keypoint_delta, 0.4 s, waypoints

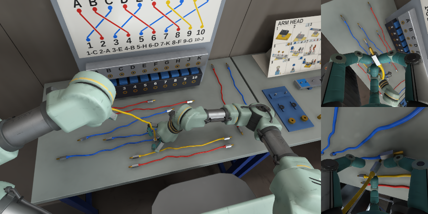R -2 824 387, -49 87 2, 64 38 -67, 42, tips 0 -29 132, 25 14 132, -25 14 132. L -175 492 321, -25 86 45, -20 -50 84, 14, tips 0 17 133, 12 -7 132, -12 -7 132. Base. Camera 1698, 3 82 57, 100 -3 0

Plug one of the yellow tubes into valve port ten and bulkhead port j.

R495501498496497504502501498t500500501i500500500m500500500 L500500500503507488497493512t500495497i499504499m501505497 B500500500
